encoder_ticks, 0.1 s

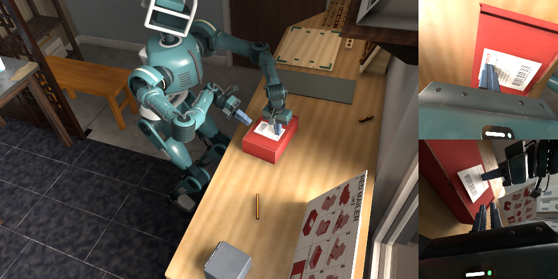R joints 93 26 -106 135 22 -104 26, 447 -74 138, 90 -4 -43, 42 -11 90, 10. L joints 90 -1 -87 54 83 -90 -35, 568 -29 92, 10 0 -99, -99 1 -10, 0. Torso joints 306. Base. Camera 955 -978 1145, -43 53 -73, 83 54 -10
3109,2347,845,3581,2298,869,2346,10,3076,2037,1061,2666,2997,1027,1647,0,306,0,0,2048

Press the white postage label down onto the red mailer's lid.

3158,2543,957,3615,2525,1011,2259,40,3071,2035,1058,2660,2997,1030,1644,0,304,0,0,2048
